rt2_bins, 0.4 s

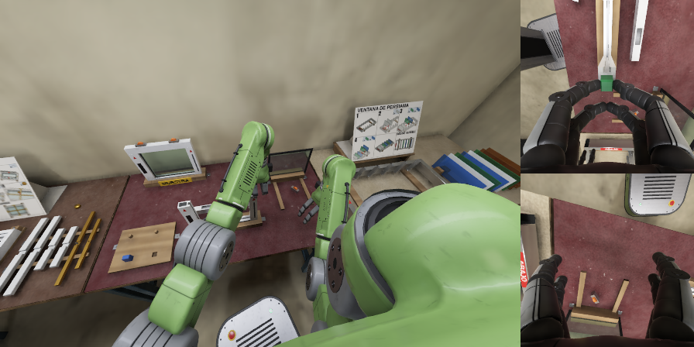R 327 -406 161, 0 0 -100, 0 100 0, 126, tips 18 -74 147, 18 74 147, -18 74 147, -18 -74 147. L 470 -203 247, -1 0 -100, 96 -27 -1, 13, tips 19 13 147, 18 -15 147, -18 -7 144, -18 5 144. Base. Camera 104 -36 799, 60 -29 -75, -43 -90 0

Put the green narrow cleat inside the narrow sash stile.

0 128 128 128 128 128 128 0 128 128 128 128 128 128 128 128 128 128 128 128 129 131 139 128 128 128 210 128 133 128 128 123 127 128 122 128 128 134 128 128 128 128
